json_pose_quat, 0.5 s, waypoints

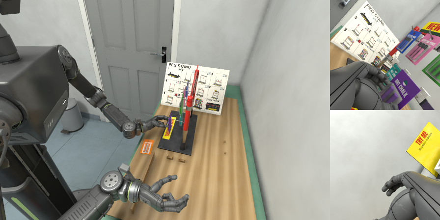R 513 -249 230, 95 31 7, 31 -95 0, 54, tips 12 6 105, 20 73 105, 5 72 105, -8 34 55, -18 32 50. L 537 160 119, 93 -35 -2, -35 -93 0, 32, tips 13 -17 104, 21 -61 106, 6 -61 105, -8 -36 47, -18 -35 42. Base. Camera 424 -491 706, 12 79 -60, 99 -12 4
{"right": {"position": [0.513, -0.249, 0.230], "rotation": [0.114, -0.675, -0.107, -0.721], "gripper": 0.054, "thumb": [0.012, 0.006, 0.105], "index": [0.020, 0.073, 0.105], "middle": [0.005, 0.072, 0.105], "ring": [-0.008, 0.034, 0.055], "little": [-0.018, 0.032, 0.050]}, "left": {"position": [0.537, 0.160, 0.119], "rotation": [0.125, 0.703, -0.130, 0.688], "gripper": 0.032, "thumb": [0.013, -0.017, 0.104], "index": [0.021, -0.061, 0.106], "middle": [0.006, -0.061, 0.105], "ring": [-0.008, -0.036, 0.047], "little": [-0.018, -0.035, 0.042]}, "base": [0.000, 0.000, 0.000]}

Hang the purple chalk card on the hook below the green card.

{"right": {"position": [0.512, -0.248, 0.230], "rotation": [0.119, -0.677, -0.105, -0.719], "thumb": [0.012, 0.006, 0.104], "middle": [0.005, 0.071, 0.105], "little": [-0.017, 0.032, 0.050]}, "left": {"position": [0.544, 0.159, 0.116], "rotation": [0.126, 0.704, -0.130, 0.687], "gripper": 0.017, "thumb": [0.015, -0.043, 0.096], "index": [0.019, -0.048, 0.102], "middle": [0.005, -0.049, 0.101], "ring": [-0.009, -0.035, 0.047]}, "base": [0.000, 0.000, 0.001]}
